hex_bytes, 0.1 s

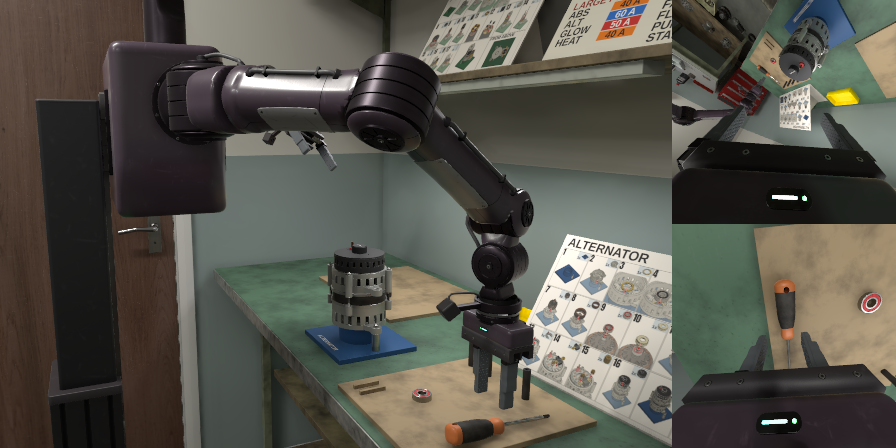R 245 408 825, 0 100 0, -42 0 91, 48. L -41 74 1370, 44 65 -61, 52 38 77, 110. Base. Camera 494, 0 17 99, 100 0 0

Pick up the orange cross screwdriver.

8008008008008008008E778278185B83E81C8ED000800800800
